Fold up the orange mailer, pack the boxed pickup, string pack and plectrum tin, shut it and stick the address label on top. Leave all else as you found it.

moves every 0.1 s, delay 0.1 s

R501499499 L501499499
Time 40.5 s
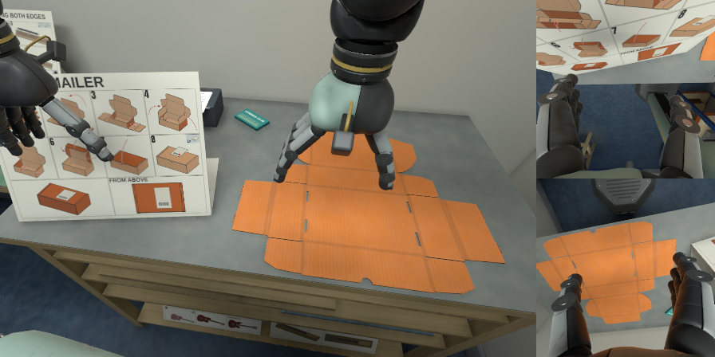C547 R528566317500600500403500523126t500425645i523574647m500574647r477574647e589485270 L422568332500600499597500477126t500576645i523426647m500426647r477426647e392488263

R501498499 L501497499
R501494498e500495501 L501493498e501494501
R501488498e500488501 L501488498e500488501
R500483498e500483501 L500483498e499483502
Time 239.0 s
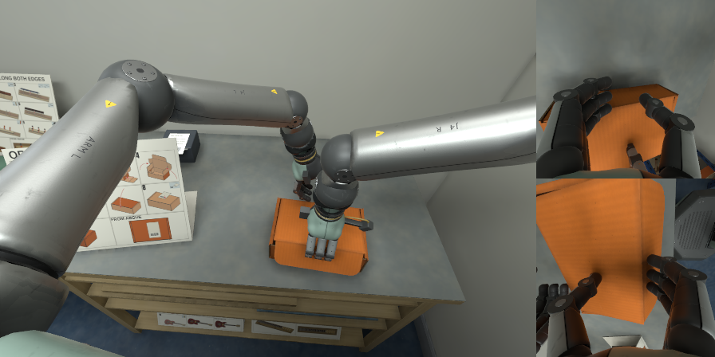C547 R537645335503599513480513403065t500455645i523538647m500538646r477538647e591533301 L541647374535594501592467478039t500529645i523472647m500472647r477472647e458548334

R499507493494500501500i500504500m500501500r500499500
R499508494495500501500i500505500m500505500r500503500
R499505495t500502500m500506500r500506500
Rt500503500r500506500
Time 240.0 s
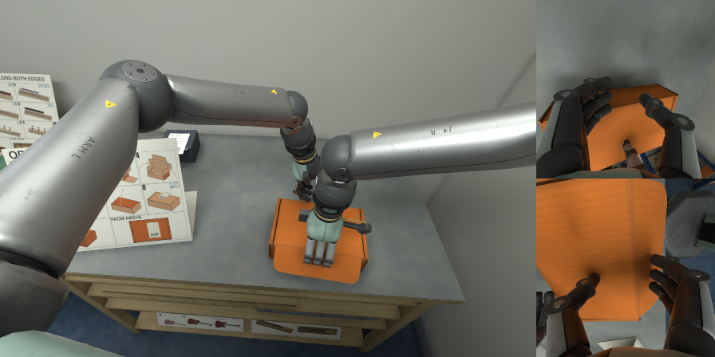C547 R536647333501600505480505402072t500453644i523543647m500543646r477543647e591535301 L541647374535594501592466478039t500529645i523472647m500472647r477472646e458548334

R500480498t500500501i500505500m500505500
R500475498t500498501e500483496
R500474498t500498500
R500474499t500498500
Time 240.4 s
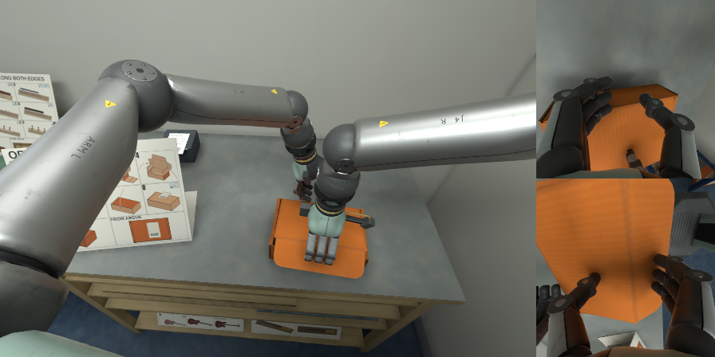C547 R536640332501600504481504402076t500453645i523547647m500547646r477547647e592530299 L541647374535594501592466479039t500529645i523472647m500472647r477473646e458548334

R500473498501500500500t500498499
R500472497503500499500
R500469496504499499500 Lr500498501
R500467495505499499500
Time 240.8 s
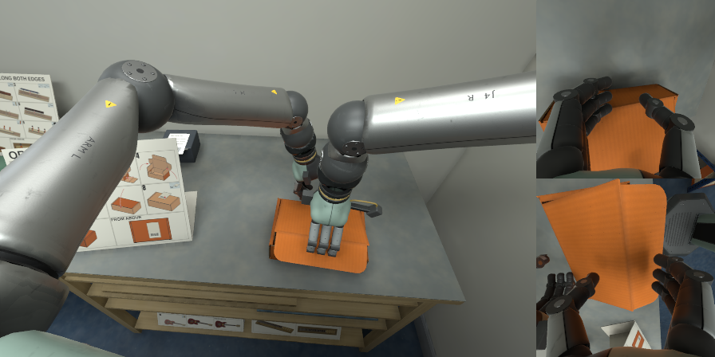C547 R536629332501600506481506402079t500451645i523548647m500548646r477547647e593523296 L541647374535594501592466479039t500529645i523472647m500472647r477473647e458548334

R501467494506499499500
R500467494506498499500e503477487
R501472494505498499500
R500484496503499499500
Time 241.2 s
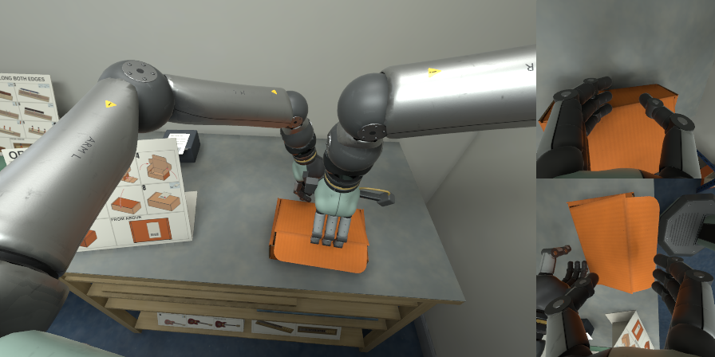C547 R536615330502599514483515403079t500451645i523548647m500548646r477547647e596513291 L541647374535594501592466479039t500529645i523472647m500472647r477473647e458548334

Lr500498500
L500502498
R500500500
Lr500497501
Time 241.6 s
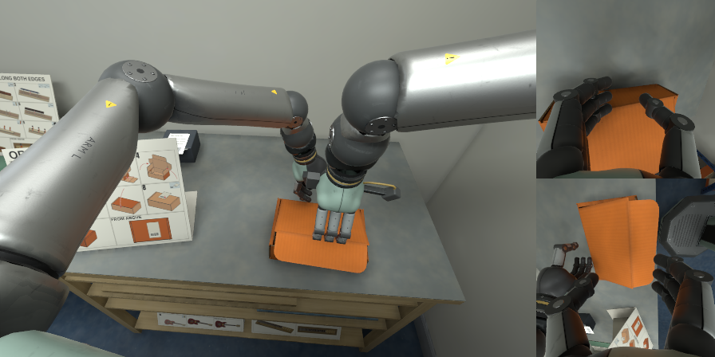C547 R537611330503598517484517403079t500451645i523548647m500548646r477547647e596510289 L541647374535594501592466479039t500529645i523472647m500472647r477473646e458548334

Lt500501500i500499500m500499500
R500506497t500496500i500504500m500504500r500504500 L500501499498505500500t500504500i500496500m500496500r500492501
R499516496501500500500t500493500i500507500m500507500r500508500 L501501501494511500500t500505500i500495500m500495500r500490501
R499522496t500490500i500510500m500510500r500511500 L501501503491514500500r500490501
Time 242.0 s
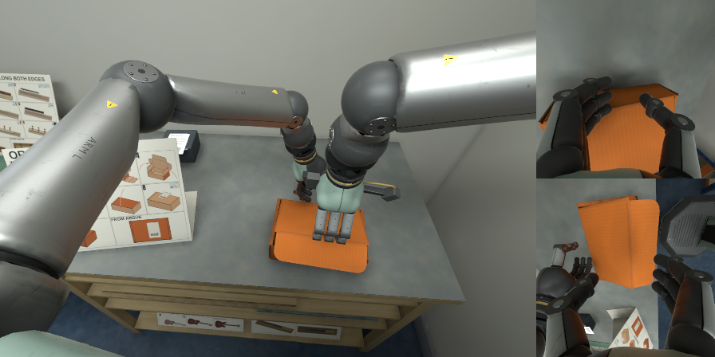C547 R537612330503598517484517403081t500450645i523548647m500548646r477548647e596511290 L541647374535594499591466476041t500530645i523471647m500471647r477472646e459548334

R500523497501500500500t500488500i500511500m500511500r500511500 L501500503491515500500
R500523496t500489500i500512500m500512500r500511500 L501499503492515500500r500501500
R499523495501500500500t500489500i500511500m500511500r500510500 L501500503492515500500m500499500r500503499
R499522495502500500500t500492500 L501505501494511500500r500504499
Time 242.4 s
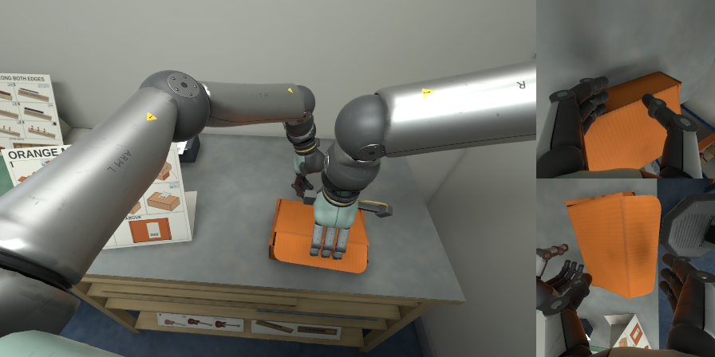C547 R536622328503598518484518403105t500439645i523561647m500561647r477561647e595517293 L542648375532592479584462461048t500534645i523468647m500468647r477463647e473551331

R499522496e495513507 L502513498497506500500
R499522496 L499520496
R498522497501500500500 L497522494
R499517502 L496515494
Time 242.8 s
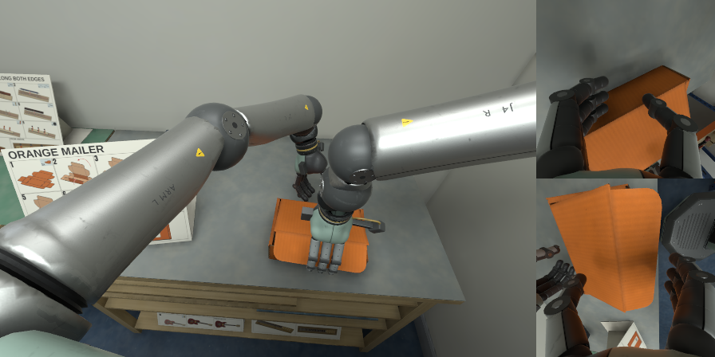C547 R536632327503598520484520403119t500431645i523568647m500568647r477568647e593523296 L542653375529591469579460454049t500534645i523467647m500467647r477467646e485560326

R501510509 L497507492
R502506513 L498501493
R503507514
R503505517 L499499497
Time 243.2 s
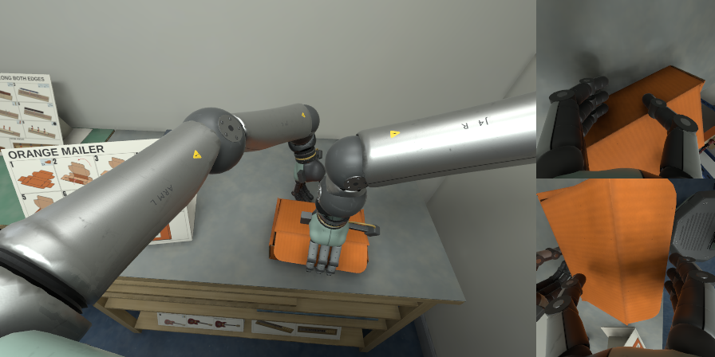C547 R536638331503598520484520403120t500430645i523569647m500569647r477568647e593527298 L542658373529591470579460454049t500534645i523467647m500467647r477467646e483561327

R503502520i500499500m500499500 Lt500501500
R503500521
R503499521500500500500i500498500m500498500
R503499519i500497501m500497501r500497501
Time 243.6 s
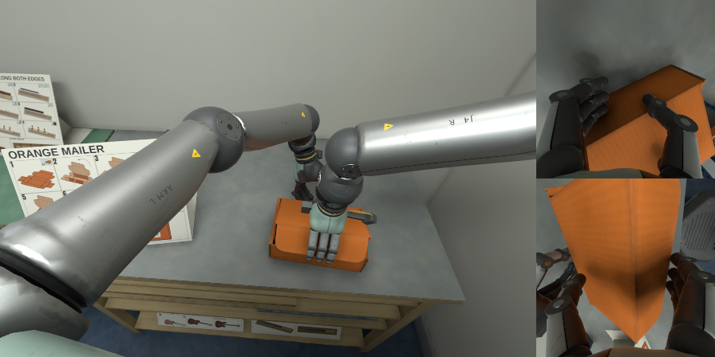C547 R538640339503598520484520403122t500431645i523570646m500570646r477570646e592529299 L542658373529591470579460455049t500534645i523467647m500467647r477467646e483561327

R503500518500500500500e493501503
R503500517499500500500i500496501 Lt500502500
R503499518m500496501r500496501
R502499512i500496501
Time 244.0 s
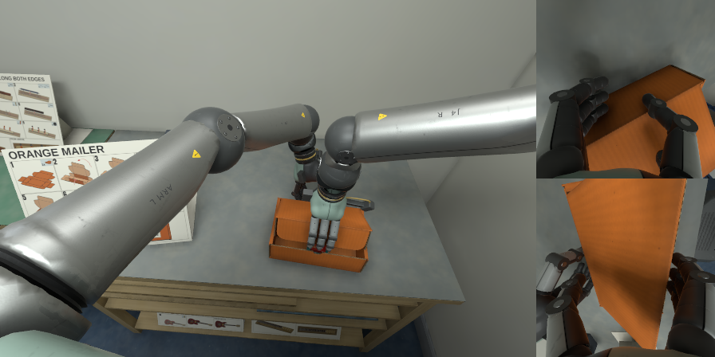C547 R539640347503598518484518403121t500430645i523570646m500570646r477570646e590530300 L542658373529591470580460455049t500534645i523467647m500467647r477467646e483562327

R500499504t500499500i500497501m500497501r500497501 Lt500502501
R499497491503500499500t500496500i500501501m500501501r500501501
R496493477506500499500m500502501r500502501
R495489468508500499500i500502501m500502501r500502501
